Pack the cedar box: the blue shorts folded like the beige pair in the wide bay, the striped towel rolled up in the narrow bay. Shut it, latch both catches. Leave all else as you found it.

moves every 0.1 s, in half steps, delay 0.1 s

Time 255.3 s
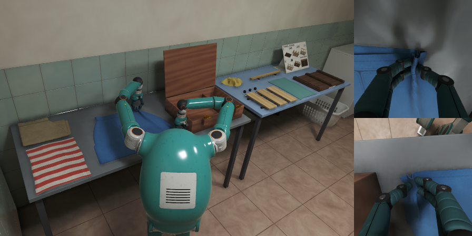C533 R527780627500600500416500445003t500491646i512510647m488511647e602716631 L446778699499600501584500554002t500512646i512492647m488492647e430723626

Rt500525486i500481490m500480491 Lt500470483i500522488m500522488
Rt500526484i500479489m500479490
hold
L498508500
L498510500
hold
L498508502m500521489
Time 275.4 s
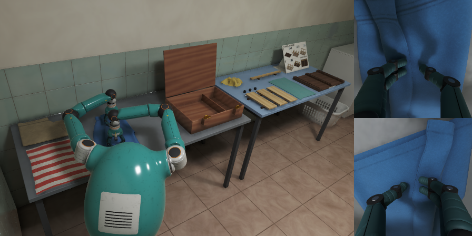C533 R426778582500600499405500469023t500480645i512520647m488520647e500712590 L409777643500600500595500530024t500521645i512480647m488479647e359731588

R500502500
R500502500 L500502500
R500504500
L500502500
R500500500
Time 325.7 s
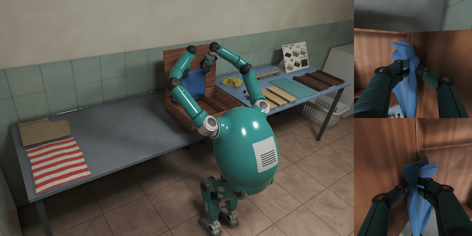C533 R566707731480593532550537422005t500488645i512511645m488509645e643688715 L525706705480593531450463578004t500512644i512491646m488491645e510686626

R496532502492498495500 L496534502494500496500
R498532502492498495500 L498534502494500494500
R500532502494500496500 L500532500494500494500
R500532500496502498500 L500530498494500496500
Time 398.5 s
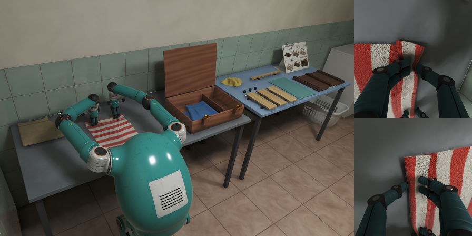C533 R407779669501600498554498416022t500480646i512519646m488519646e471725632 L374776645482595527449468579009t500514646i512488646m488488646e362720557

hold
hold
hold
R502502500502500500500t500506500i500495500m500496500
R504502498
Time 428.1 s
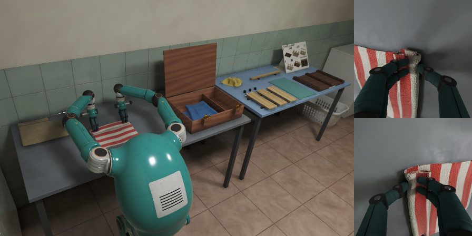C533 R426778655513597479553476419014t500484646i512515647m488514647e488723641 L382777626513597480448524582014t500516646i512484647m488484647e368722563

R504498496513500507500i500495500m500494500 L504500494511500507500t500494500i500505500m500506500
R506498494519500511500t500506499i500494499m500493499 L504498494517498511500t500493499i500505500m500506499
R506498496523500514500t500507499i500494499m500492499 L504498494523500514500t500498499i500506500m500507499
R504498496525500516500t500507499i500494499m500492499 L504500494527500516500i500506500m500508499
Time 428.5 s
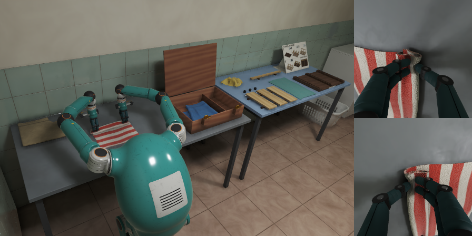C533 R427778654506600492554490416006t500487646i512511647m488510648e496720644 L382776625505600492446510584009t500513647i512488647m488487648e362719557

R504496496527500518500t500501500i500494500m500492499 L504498494527500518500i500507499m500503499
R504496498529500518500t500501499m500497499 L502498494529500518500i500507499
R502494498529500518500i500493499m500498498 L502496494529500518500i500507499e477478461
R502492496529500518500i500492499 L502494496529500518500i500506499
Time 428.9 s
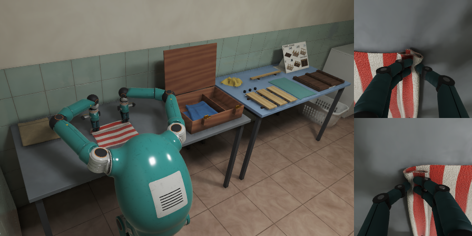C533 R427776654492599513554516417005t500486647i512508648m488508648e506717645 L383775624491599513446484583007t500515647i512493647m488489647e357715548

R504490496527500518500i500495499m500497499 L504490496527500518500i500507499
R504490496525500516500t500510496i500494497m500492497e532486500 L504490494525500514500t500493497i500504498m500505498
R502492496515500511500t500517493i500490494m500487495e518488499 L502492496517500509500t500487495i500508496m500510497
Rt500522490i500486492m500484493 Lt500481491i500512493m500514494
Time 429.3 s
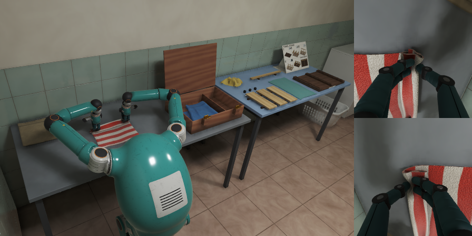C533 R427774653481593530551536421002t500487646i512505647m488506647e512715645 L383773623481593530449464578004t500514646i512495647m488490647e354712543

R500500500500500500500 Lt500480491i500514493m500514494
R500502502
hold
hold
R502496500504500502500 L500496500504502502500
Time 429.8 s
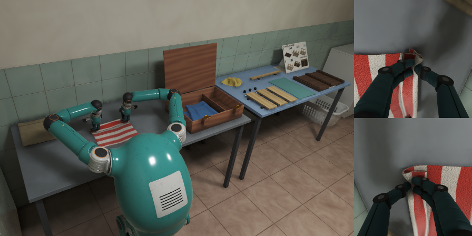C533 R427774653480593530550536421001t500488646i512505647m488506647e512715645 L383773624480593530449464578000t500512645i512495647m488494646e354712543

R502490500510500505500 L502492498508502505500
R504488498515500509500 L501488492513500509500
R508490493515500509500 L501488490515500509500
R509490491515500509500 L503490488515500509500
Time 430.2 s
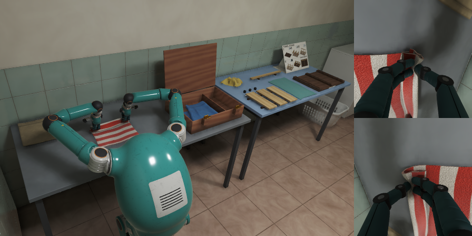C533 R428773653476590537549544425000t500488646i512505647m488506647e515714645 L383771623476590537452456576000t500512645i512495647m488494646e353711540

R511490491513500507500 L505490486513500507500
R511492489513500507500 L507492485511500507500
R511496489513500507500 L507496485511500507500
R513500487511500507500 L507500481513500507500
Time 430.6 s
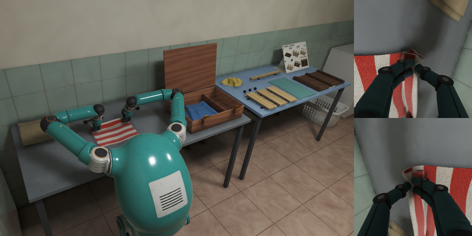C533 R430770650470584546546555430000t500488646i512505646m488506647e518713645 L385769620471584545455446571000t500512645i512495647m488494646e352710538

R513504485511500507500i500487494 L507504481513498507500e497498492
R513508485513502507500 L507508481511498507500e500496496
R513510485513502507500 L509508481511500509500
R513510485510500505500 L509510481511500509500
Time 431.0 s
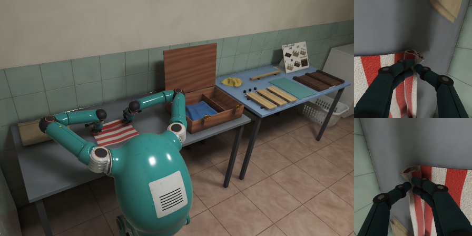C533 R432771647466578553542563435000t500488646i512504646m488505647e520714646 L387770617467578553458438566000t500512645i512495647m488494645e351710536

R513512483510500505500 L509512479511500507500
R513512483513502507500 L509512481511498507500
R513514485513502507500e496506502 L509514481511498507500
R511514487511500507500 L509514483511500507500
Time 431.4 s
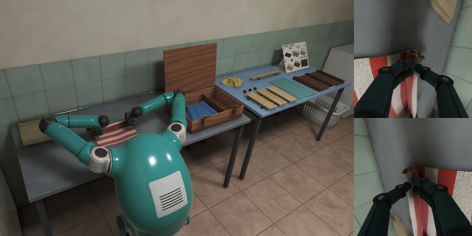C533 R435773643462571559539571441000t500488646i512504646m488505647e519716646 L389772613462571559462430560000t500512645i512496647m488494645e351712537

R509512487508500505500 L509512485510500505500
R507510489508502503500 L505510490508500505500
R504506494506502504500 L502506494
R502502498 L502504496502498502500
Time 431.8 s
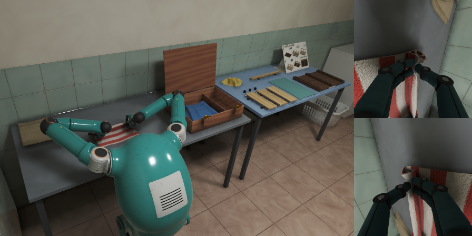C533 R436776641459565564536576446000t500488646i512504646m488505647e518718646 L391774611460565564465424555000t500512645i512496647m488495645e351714539

hold
hold
hold
R502500498498500498500t500516492i500490495m500489495 L500500498498500498500t500486493i500511495m500507497
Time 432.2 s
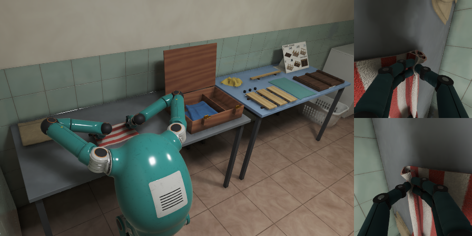C533 R436776640459565564535576446000t500488646i512504646m488505647e518718646 L391774610459565564465424554000t500512645i512496647m488495645e351715540

R502500494494500494500t500505496i500502498m500501498 L502498496492500497500t500497497i500498498m500497499
R504500494485500489500t500491499i500516500m500515500 L502498494483500491500t500510500i500484500m500485501e501480490
R506498494477500486500t500486500i500520501m500519500 L501498492477500486500t500514500i500480500m500481501
R506496494471500482500t500485500i500520501m500520500 L503496492473500484500t500516501i500480500m500482501
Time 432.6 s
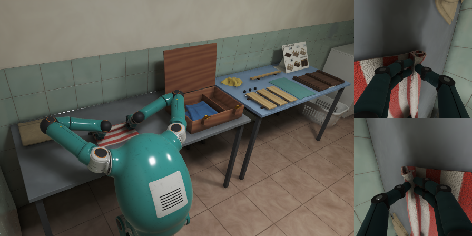C533 R437776639464574557540567438016t500482645i512515646m488515646e519716646 L392774609463574557460433562017t500518645i512485646m488484646e351711537

R503496492469500480500t500491500i500511500m500511500 L506496494469500482500t500509501i500490501m500490501
R504496494469500480500t500497500i500504500m500504500 L506496494469500480500t500503500i500496500m500496500
R504496496471500482500 L504496496469500480500
R502494496473500484500t500501500 L502496496473500482500
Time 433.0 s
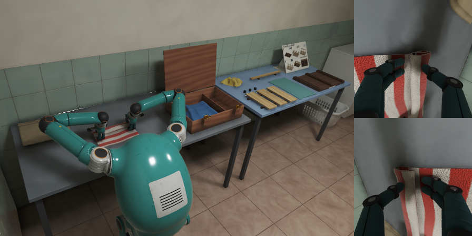C533 R438775637476589538549545425035t500473646i512526647m488526646e520713645 L393773607476590537452455575035t500527645i512475647m488474646e351709536

R502496496475500484500e492486497 L502494496477500486500
R502492494477500486500 L502492496477500488500m500501500
R502488496479500487500 L502490498479500487500
R502486500481500487500 L500486500481500487500
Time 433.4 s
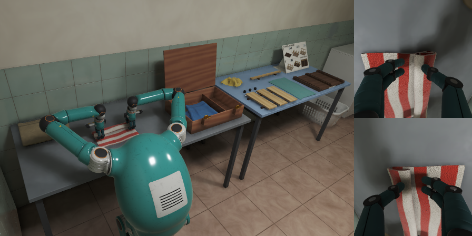C533 R439773636486597521553525419034t500474645i512526647m488525647e518711645 L394772606486597521448474581034t500526645i512475646m488475646e352709537

R500482504481500487500 L496480502481498487500
R493478511481500487500 L493478511479498487500e511492515
R487480519479500485500 L487480521477500488500
R482486529477500486500 L480486531477500486500
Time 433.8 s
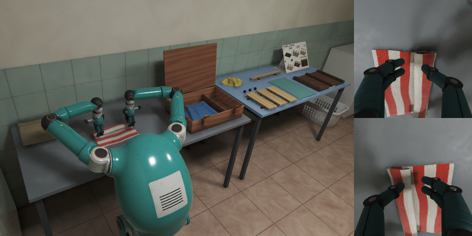C533 R438769637496600506554507416034t500474645i512526647m488525647e514711644 L393767608496600506446493584034t500526645i512475646m488475646e354708541

R477492538477500486500 L475492538477500486500
R475496542479500485500 L475496542479500487500
R475500540481502487500 L475502540481500489500
R478506534483502489500 L476506536483500489500
